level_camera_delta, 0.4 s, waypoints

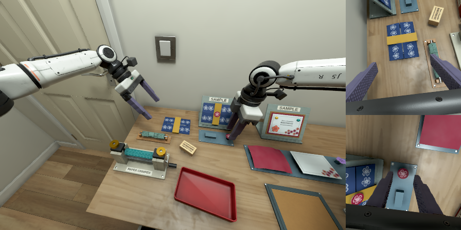R 252 398 309, -1 100 0, -17 0 -99, 46. L -94 347 414, 56 82 -10, -17 0 -99, 118. Base. Head 1 44. Camera 455, 0 69 72, 100 0 0

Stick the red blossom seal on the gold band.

R501526501500500499500 L500500500 B500500500 E500500
